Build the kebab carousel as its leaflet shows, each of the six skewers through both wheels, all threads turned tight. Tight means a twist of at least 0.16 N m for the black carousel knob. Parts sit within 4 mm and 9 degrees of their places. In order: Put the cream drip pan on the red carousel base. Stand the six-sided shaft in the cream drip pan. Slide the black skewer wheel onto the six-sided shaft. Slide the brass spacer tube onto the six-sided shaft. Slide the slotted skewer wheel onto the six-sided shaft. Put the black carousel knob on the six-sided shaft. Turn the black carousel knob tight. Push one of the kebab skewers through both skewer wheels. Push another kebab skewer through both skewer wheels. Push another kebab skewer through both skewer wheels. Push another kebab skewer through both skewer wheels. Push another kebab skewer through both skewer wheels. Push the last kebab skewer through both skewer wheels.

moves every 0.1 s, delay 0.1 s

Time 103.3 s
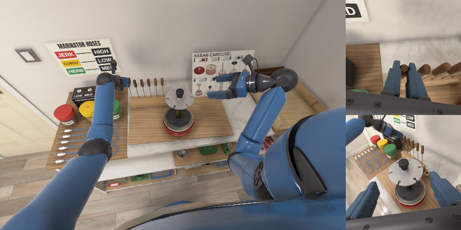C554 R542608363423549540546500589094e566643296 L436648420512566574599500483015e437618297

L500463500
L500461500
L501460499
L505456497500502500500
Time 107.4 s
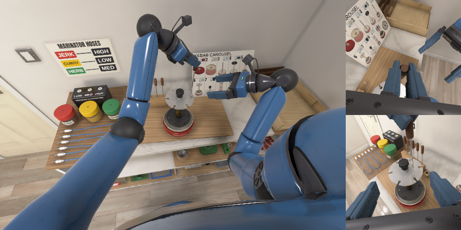C554 R542608363423549540546500589094e566643296 L526592381572566521528500404015e467600306

L500531500
L499537500
L499540500
L500540500
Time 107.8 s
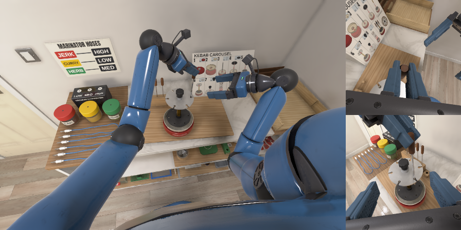C554 R542608363423549540546500589094e566643296 L526605381572566521528500404015e466607302

L500540499
L500539499
L500532500501500500500
L500522500
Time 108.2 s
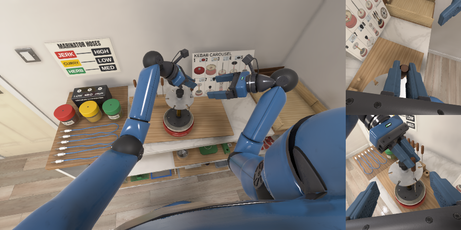C554 R542608363423549540546500589094e566643296 L526623381572566521528500404015e464615298

L500512499
hold
hold
hold
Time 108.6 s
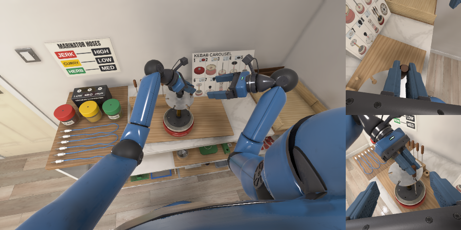C554 R542608363423549540546500589094e566643296 L526629381572566522528500404015e464617296

hold
L500501500499500499500
L500502500
L499503500
L499505500
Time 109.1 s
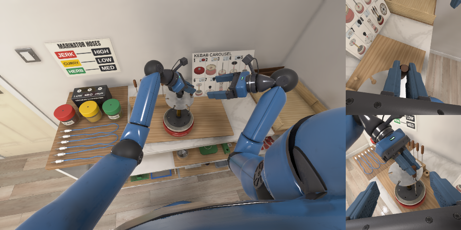C554 R542608363423549540546500589094e566643296 L526630381572566521528499404015e464617296

L500506500
L500505499
L500505499
L500505500
